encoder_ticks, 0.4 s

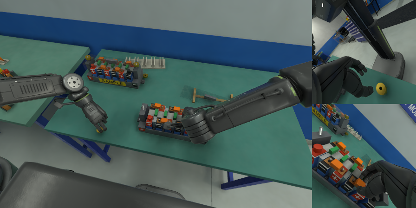R joints 101 19 -129 130 39 -76 127, 401 -41 967, 1 0 -100, 100 0 1, 15, tips 13 24 104, 21 52 105, 5 52 105, -8 36 47, -18 35 43. L joints 75 76 -104 105 118 -68 -106, 338 309 921, 0 -1 -100, 53 85 -1, 38, tips 12 -14 104, 20 -65 105, 5 -64 106, -8 -34 55, -18 -32 50. Torso joints 809. Base. Head 12 55. Camera 125 17 1469, 56 12 -82, 21 -98 0
3201,2262,585,3531,2492,1185,3498,15,13,24,104,21,52,105,5,52,105,-8,36,47,-18,35,43,2899,2911,861,3248,3393,1269,837,38,12,-14,104,20,-65,105,5,-64,106,-8,-34,55,-18,-32,50,809,0,0,2048,2185,2673

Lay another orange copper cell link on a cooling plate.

3219,2272,597,3542,2512,1185,3487,19,13,23,104,21,54,105,5,54,105,-8,35,47,-18,35,43,2875,2913,859,3203,3401,1285,800,38,12,-14,104,20,-65,105,5,-64,106,-8,-34,55,-18,-32,50,809,0,0,2048,2187,2673
